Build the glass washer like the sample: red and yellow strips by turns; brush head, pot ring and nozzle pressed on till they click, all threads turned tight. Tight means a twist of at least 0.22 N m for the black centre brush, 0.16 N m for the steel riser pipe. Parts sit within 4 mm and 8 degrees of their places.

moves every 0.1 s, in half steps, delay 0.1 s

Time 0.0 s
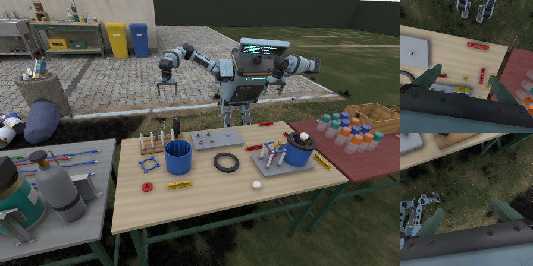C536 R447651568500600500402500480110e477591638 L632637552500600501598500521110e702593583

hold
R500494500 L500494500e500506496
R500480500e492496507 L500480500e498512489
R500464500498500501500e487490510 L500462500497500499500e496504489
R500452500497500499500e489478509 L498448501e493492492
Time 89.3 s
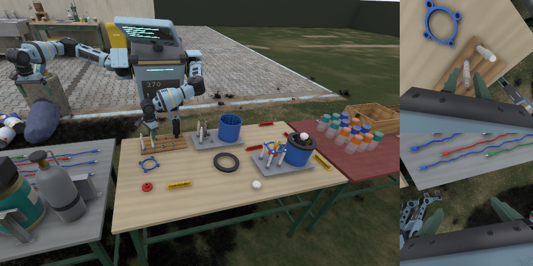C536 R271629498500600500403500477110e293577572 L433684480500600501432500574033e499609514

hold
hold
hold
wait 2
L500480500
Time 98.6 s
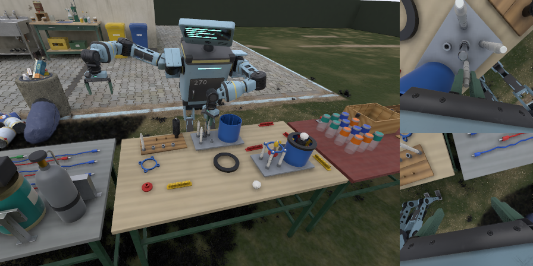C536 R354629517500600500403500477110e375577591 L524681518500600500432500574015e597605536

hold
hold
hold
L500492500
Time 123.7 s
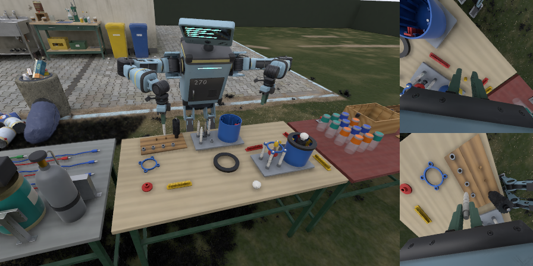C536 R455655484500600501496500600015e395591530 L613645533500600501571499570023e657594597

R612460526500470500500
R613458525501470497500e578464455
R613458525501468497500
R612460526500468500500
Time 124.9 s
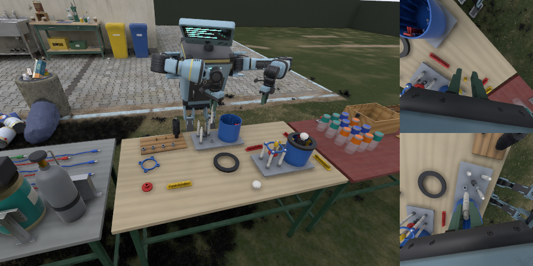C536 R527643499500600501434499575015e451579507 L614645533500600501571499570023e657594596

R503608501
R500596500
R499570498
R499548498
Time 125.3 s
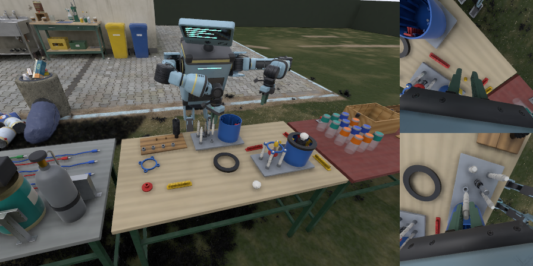C536 R529666499500600501433500574015e455591505 L613645533500600501571499570023e657594596

R500522500
hold
R500500500
hold
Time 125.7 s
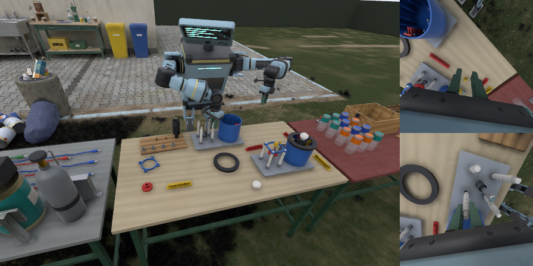C536 R529673499500600501433500574015e455595504 L613645533500600501571499570023e657594597

hold
R499500498
R499502498
R498506497
R498506497
R499508498
R499510498
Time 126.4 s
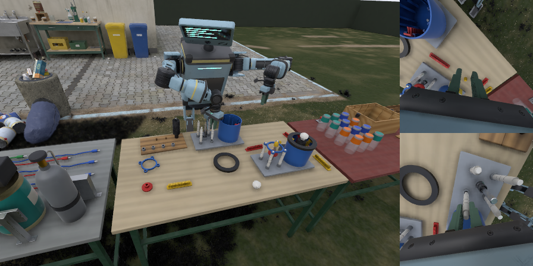C536 R528674499500600501433500574015e455595504 L613645533500600501571499570023e657594596

R500510500
R500510500
R498512501
R498512501
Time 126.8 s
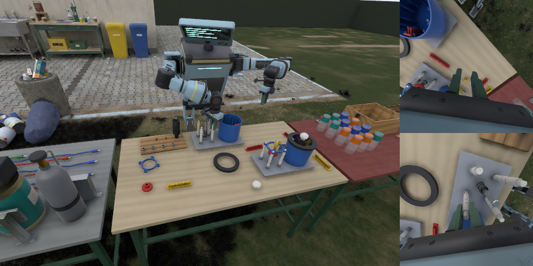C536 R528676499500600501433500574015e455597504 L613645533500600501571499570023e657594596

R500512500
R500510500
R500510500
R500512500
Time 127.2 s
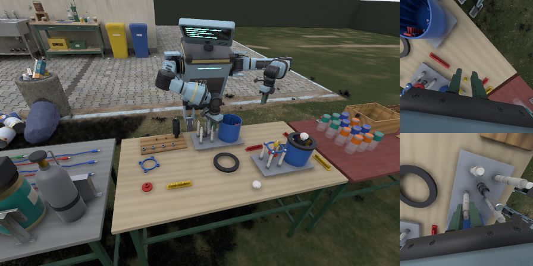C536 R528679499501600501433500574015e456598504 L613645533500600501571499570023e657594596

R500510500
hold
hold
R500500500
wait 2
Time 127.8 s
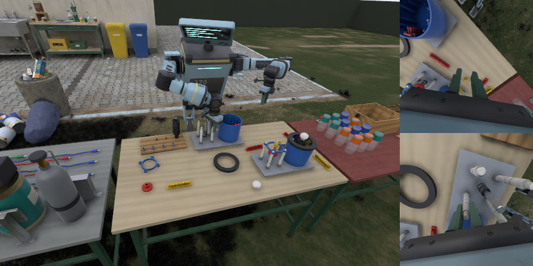C536 R528680499500600501433500574015e456599504 L613645533500600501571499570023e657594596

hold
R500500500500500500527
hold
hold
hold
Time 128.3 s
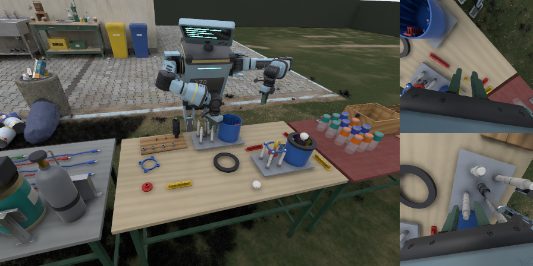C536 R528680499500600501433500574041e456599504 L613645533500600501571499570023e657594596

hold
hold
R500490500
R500468500
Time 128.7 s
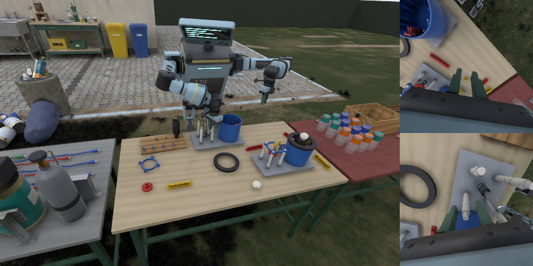C536 R528680499500600501433500574042e456599504 L613645533500600501571499570023e657594596

R493440500
R480416498
R459412494
R431426490
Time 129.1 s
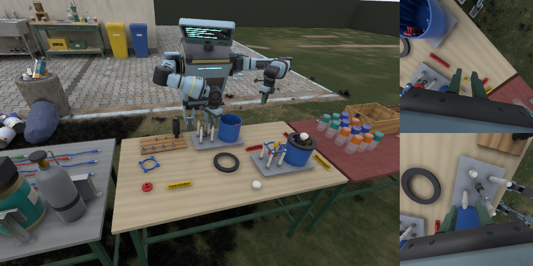C536 R525665498501600500433500574042e452593504 L614645533500600501571499570023e657594597

R407450489e410470517
R394478487e400482523
R390498484
R390508484
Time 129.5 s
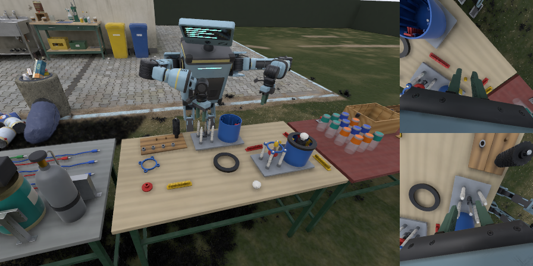C536 R504656496501600501433500574042e433586508 L613645533500600501571500570023e657594597

R388514486
R391514486
R390516484e415514549
R391522486
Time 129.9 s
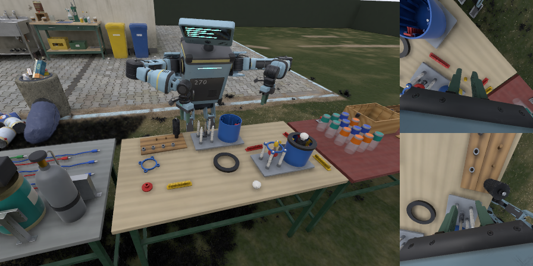C536 R480659493501600501433500574042e411590517 L613645533500600501571499570023e657594597

R394530487
R401544487
R416556488
R441564491
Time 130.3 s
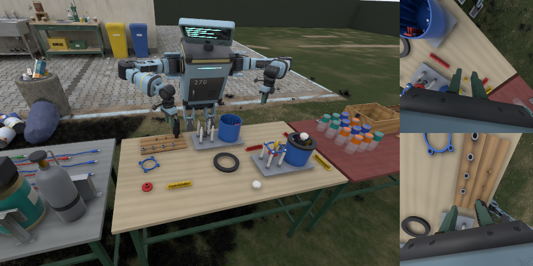C536 R458667491501600501433500574042e395595529 L613645533500600501571499570023e657594597

R464562494
R485550498
R495534499e504504495
R499516498
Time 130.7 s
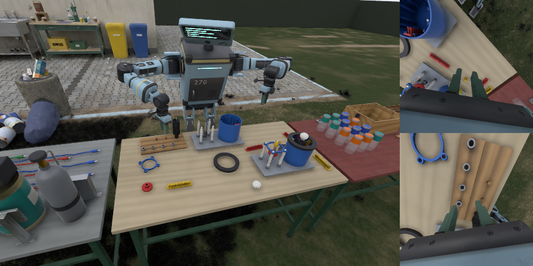C536 R451679490501600501433499574042e391601533 L613645533500600501571499570023e657594597

hold
hold
hold
B501499502
B504496512
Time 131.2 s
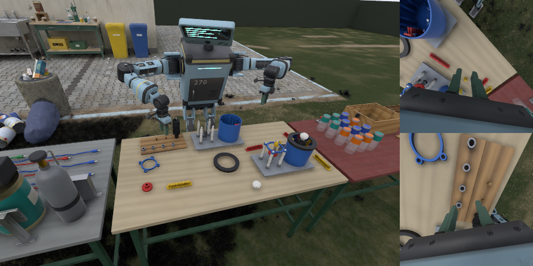C536 R451680490501600501433500574042e392600532 L613645533500600501571499570023e657594597

R500500500 B510492527
B516487543
B521483555
B524481563
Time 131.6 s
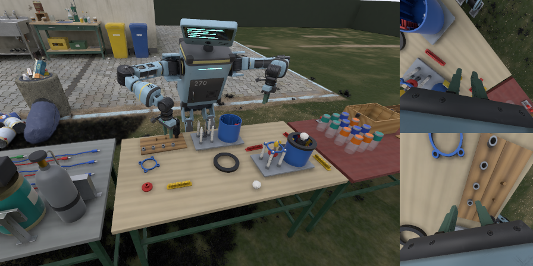C536 R460680479501600501426500567042e396600519 L618645538500600501564500577023e656594603

B526480568
B526479570
B524480565
B522483558
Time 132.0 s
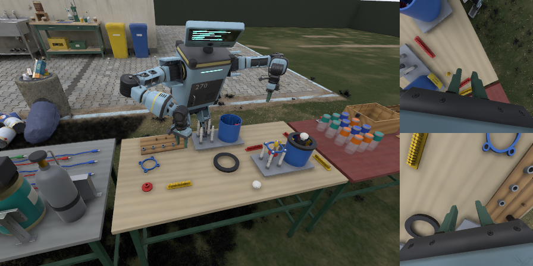C536 R484680457500600501414499550042e412600484 L626645547500600501547500588023e649594619

B518486548
B513490536
B507494520
hold
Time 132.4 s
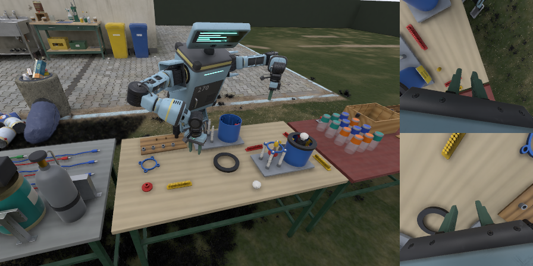C536 R501681446500600502408499539042e429600460 L630645554500600501535499594023e643594630

hold
hold
hold
hold
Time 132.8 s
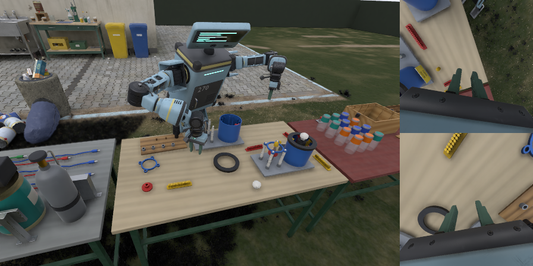C536 R501680446500600501408500538042e430600459 L630645555500600501534500594023e642594631

hold
hold
R480504486501510497500
R458508469503520493500
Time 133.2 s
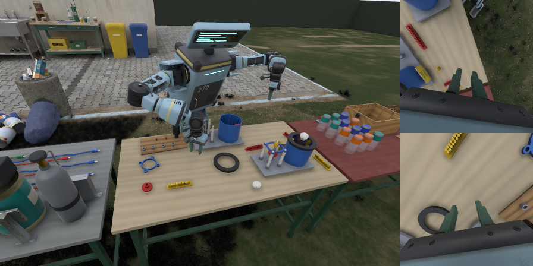C536 R501680446500600501408500539042e430600459 L630645555500600501534499594023e642594631

R434514453503528489500
R419516444504536488500
R411516442506540487500
R410516440506540487500
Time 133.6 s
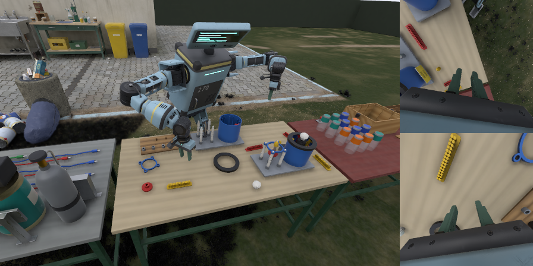C536 R486684436509600504420505560042e418604465 L630645555500600501534499594023e642594631

R410516440507538489500
R411516442508538490500
R413516441510540489500
R413516441510540489500
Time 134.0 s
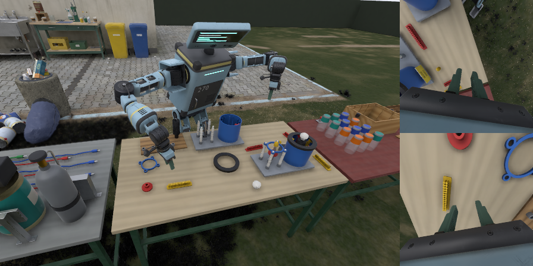C536 R466687423519598505442507581042e408606473 L630645555500600501534499594023e642594631

R411518442510538489500
R415520444512536488500
R425526449511532491500
R440528459510526494500e529504475
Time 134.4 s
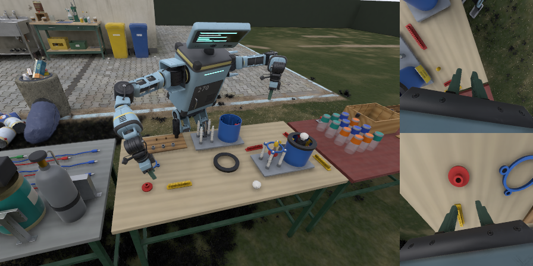C536 R446691411530595507468503595042e407607474 L630645555500600501534499594023e642594631

R460528473507516496500
R478524483502510499500
R490520495
hold
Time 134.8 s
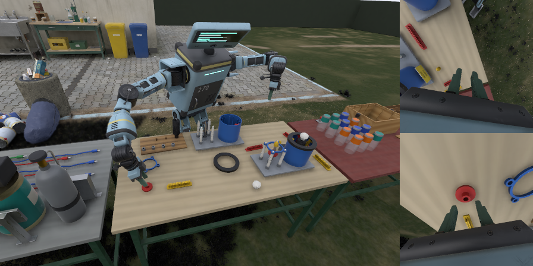C536 R438697405533594507479500598042e412609469 L630645555500600501534499594023e642594631

hold
hold
hold
R502520503502500499500
R503538505
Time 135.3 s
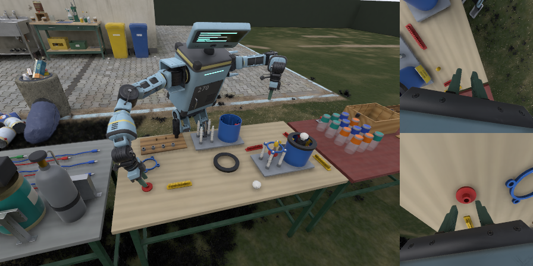C536 R438698405533594507479500598042e413609469 L630645555500600501534499594023e642594631

R504540502502500499500
R503532501
R500518500
hold
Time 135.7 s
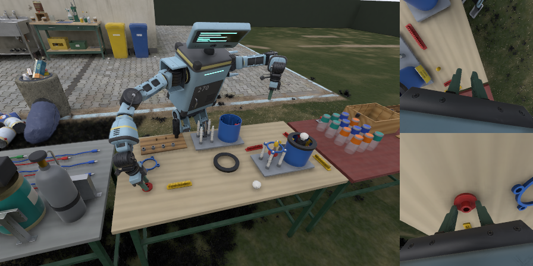C536 R439706406533594508479499598042e417612466 L630645555500600501534499594023e642594631

hold
hold
R500500500500500500476
hold
hold
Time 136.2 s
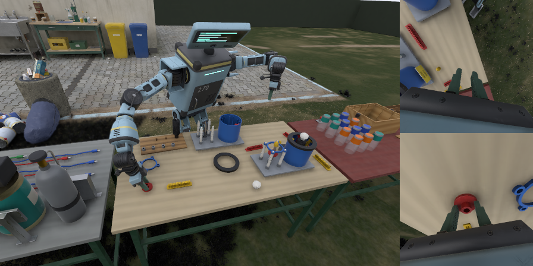C536 R439706406533594508479499598029e417613466 L630645555500600501534499594023e642594631

hold
hold
R500500500500500500494
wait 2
R503476505498496501500
R510450513497490502500
R526442536493476504500
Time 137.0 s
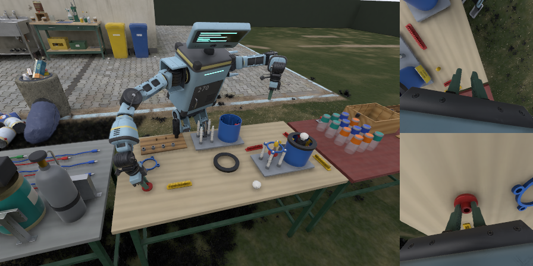C536 R439704406533594508478499598023e416611467 L630645555500600501534499594023e642594631

R541448557488460507500
R552452571486448508500
R562458584487440510500
R568460590486434511500
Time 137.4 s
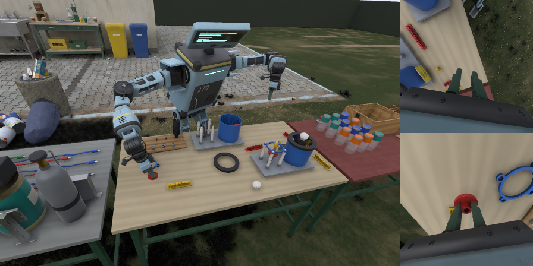C536 R448692417526596508452505588023e404607476 L630645555500600501534499594023e642594631

R570462593488432512500
R570462593491432512500
R570462593493432511500
R569464591496432509500
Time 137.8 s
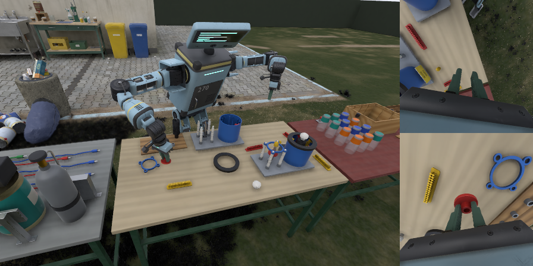C536 R463684437512599508415506553023e401606480 L630645555500600501534499594023e642594631

R570464593499430510500
R570462593500432512500
R568462594503432512500e559480446
R570462593506432510500
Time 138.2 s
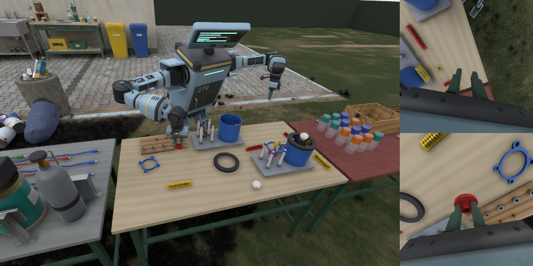C536 R479675457500600509400499503023e407605474 L630645555500600501534499594023e642594631

R570460593507430512500
R568462594509432511500
R567462592513434511500e625464448
R570462593515434510500e639462456
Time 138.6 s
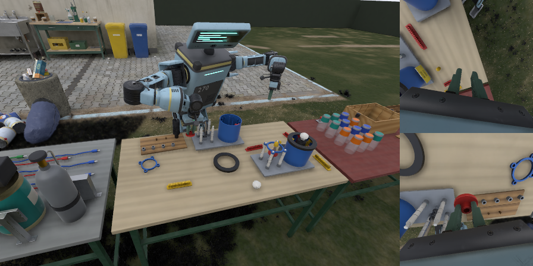C536 R494667477486599510413492452023e427599460 L630645555500600501534499594023e642594631

R570462593515432510500e653464471
R565470589518438510500e644476483
R559476579517444509500e634484498
R546496561516458507500e603500504
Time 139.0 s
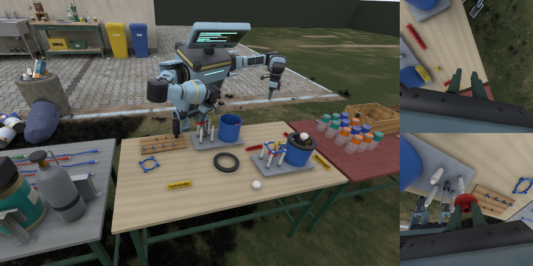C536 R509658496473596510447494415023e459591453 L630644555500600501534500594023e642594631

R530510538511474503500
R514516520505486501500
R504508507
hold
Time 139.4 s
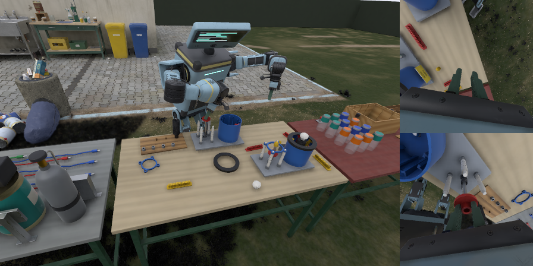C536 R516659506467594511469500405023e475592454 L630645555500600501534499594023e642594631

hold
hold
hold
R501506497
R501510497
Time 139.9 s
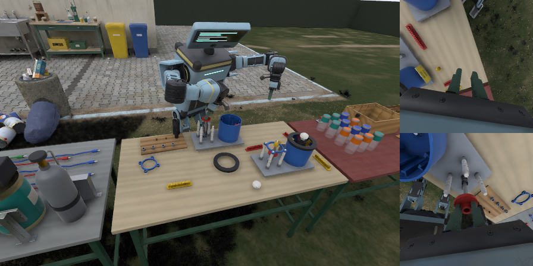C536 R517660506467594511469500405023e476592454 L630645555500600501534499594023e642594631

R499510498
R499510498
R499510498
R499510498
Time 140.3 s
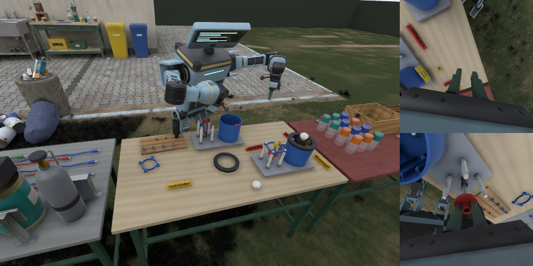C536 R517662505467594511469500405023e475594453 L630645555500600501534499594023e642594631

R500510500
R500508500
R500508500
R500508500
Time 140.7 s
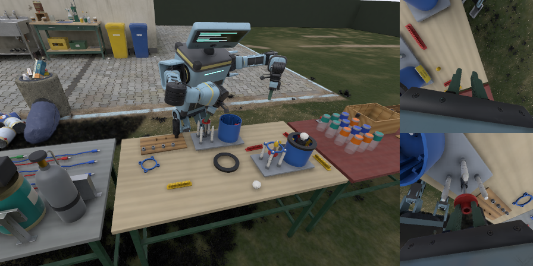C536 R516664505467594511469500405023e476595453 L630645555500600501534499594023e642594631

hold
hold
R501504502
R501528502
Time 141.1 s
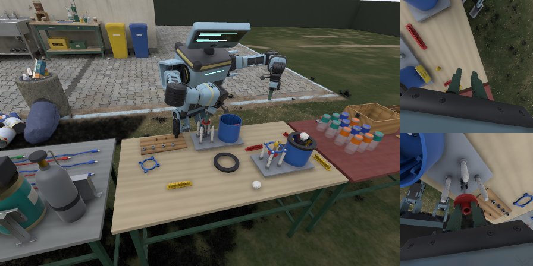C536 R516665505467594511469500405023e476596453 L630645555500600501534499594023e642594631

R502552499
R500562500e509530499
R500560500e510528501
R500546500
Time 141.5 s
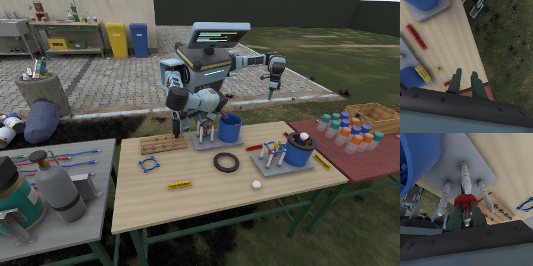C536 R517676505467594511469500405023e477601453 L630645555500600501534499594023e642594631

R500532500
R500516500
hold
hold
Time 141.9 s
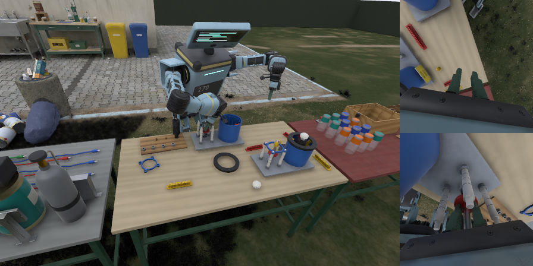C536 R517682505467594511469500405023e479605453 L630645555500600501534499594023e642594631

R500500500500500500511
hold
hold
hold
R500484500
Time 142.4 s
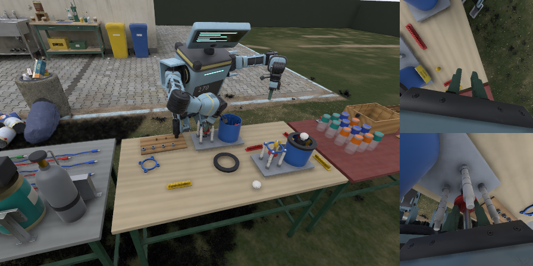C536 R517682505467594511469500405034e479605453 L630645555500600501534499594023e642594631

R500456500
R500424496498506501500
R497402490495516503500e478436499
R494404478486534508500e475430501
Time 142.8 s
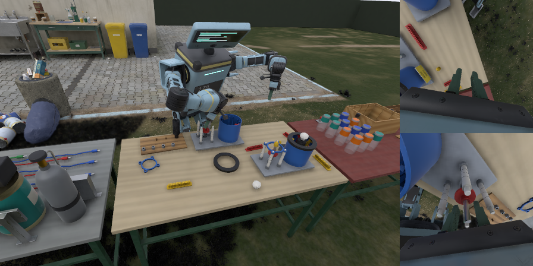C536 R517672505467594511467499406034e477600453 L630645555500600501534499594023e642594631

R488426465475558513500
R487460454467572515500
R485492453465574516500
R487508452463574516500e489482502
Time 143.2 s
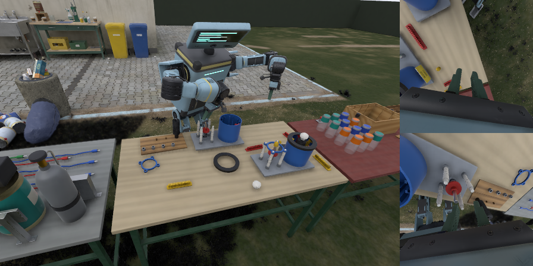C536 R514656498463593509435481427034e471588454 L630645555500600501534500594023e642594631

R487514452460576515500e495482503
R487516452459574513500e494490501
R487516452459574513500e497490502
R487516452458572511500
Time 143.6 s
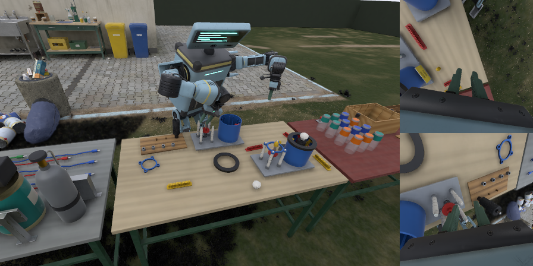C536 R511659487456590505411458482034e469585454 L630645555500600501534499594023e642594631

R487516452455572511500
R488516453454572509500
R488514453453570507500
R485516453451570508500e504490502
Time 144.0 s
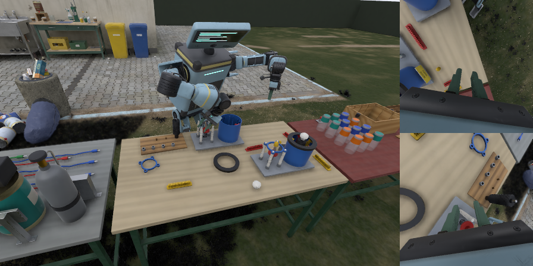C536 R508662477450586502423454545034e469584454 L630645555500600501534499594023e642594631

R485516453450570507500
R487514452449568505500
R488514453449566505500
R488516453449566505500e505514497
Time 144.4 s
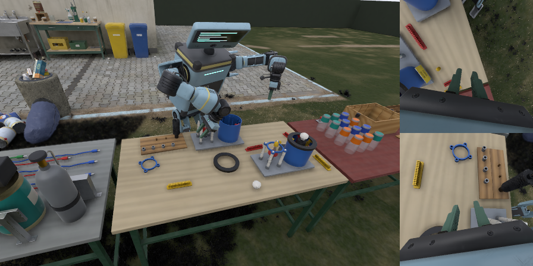C536 R505666466444583498463477590034e469583455 L630645555500600501534499594023e642594631

R487516452447568504500e500518496
R485516453445566503500e501512497
R488514453444564504500
R488516453444562504500
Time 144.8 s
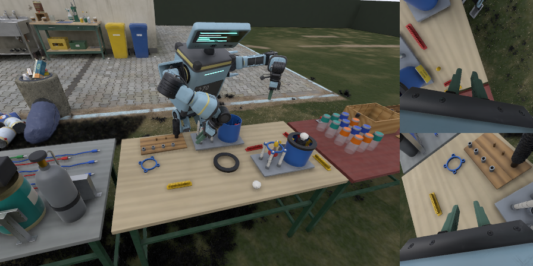C536 R502669456439579495513516598034e470586454 L630644555500600501534500594023e642594631

R488514453442562500500e500522496
R487516454439562499500e497528495
R485516453439562499500
R489514451439560499500
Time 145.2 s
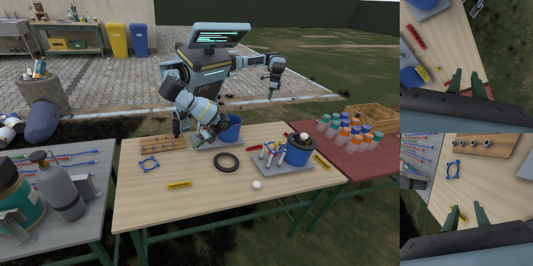C536 R499673446434574491552555566034e471590453 L630645555500600501534499594023e642594631

R488516453439558499500
R488514453436556499500
R488514453435554497500e502528496
R487516452434554495500
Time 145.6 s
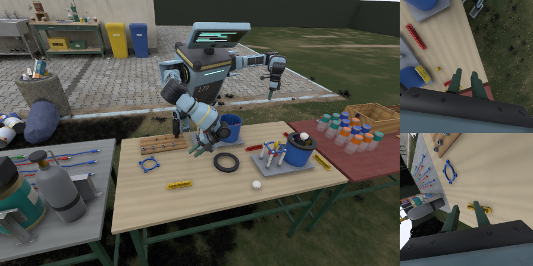C536 R496676435428569488569572506034e474593453 L630645555500600501534499594023e642594631

R485516453436554494500
R487512452433554494500
R488516453432552496500
R488522453431550495500
